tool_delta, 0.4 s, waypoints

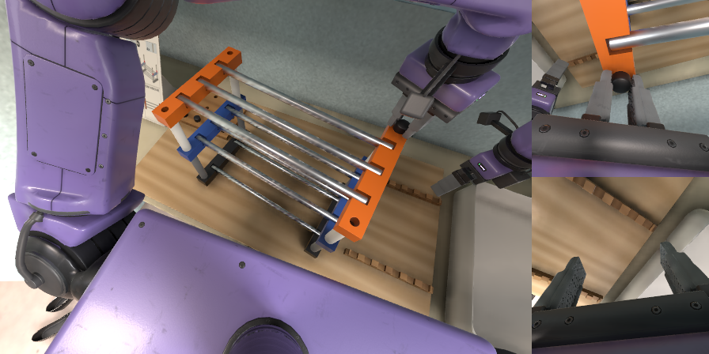R 461 459 207, 0 100 0, 96 0 28, 94. L 244 288 246, 14 99 10, -58 0 82, 23. Base. Head 20 64. Camera 633, 0 90 44, 100 0 0

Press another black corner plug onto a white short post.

R501499500501500499500 L499500490500500500514 B500500500 E499499
